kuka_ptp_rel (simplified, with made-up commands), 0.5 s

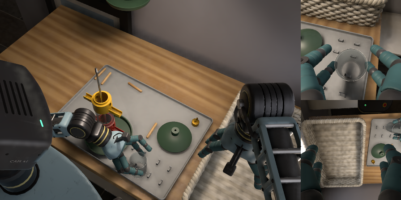R joints 7 122 19 120 -49 94 125, 338 -308 348, 0 0 -100, 0 100 0, 112, tips 19 -66 131, 19 66 131, -19 66 131, -19 -66 131. L joints 14 32 -53 130 41 -58 79, 329 -66 82, 21 -76 -62, -96 -26 0, 67, tips 19 42 131, 19 -41 131, -19 -33 132, -19 34 132. Torso joints 687. Base. Camera -5 -303 970, 50 31 -81, 54 -84 1

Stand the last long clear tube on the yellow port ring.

L: PTP_REL {A1 12.08, A2 -7.02, A3 6.14, A4 7.05, A5 6.19, A6 -18.13, A7 10.74}
L: GRIP(67.4)
